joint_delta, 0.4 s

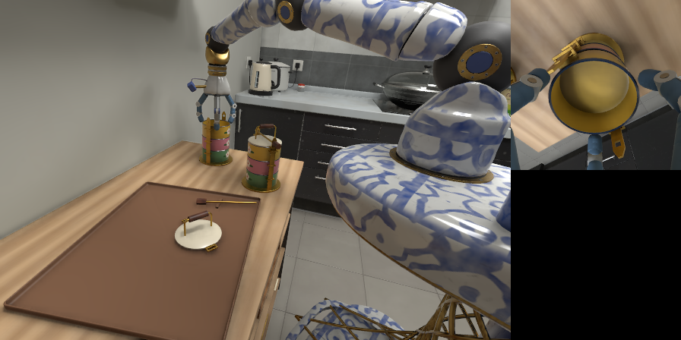R joints -9 70 -27 43 27 71 27, 702 -1 141, 1 0 -100, 80 -60 1, 100, tips 0 -60 147, 50 28 146, -49 27 147. Torso joints 485. Camera -4 553 375, 61 -67 -42, -71 -70 8

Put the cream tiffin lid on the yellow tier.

R501487499494496518503501t500502500i501502500m499502500
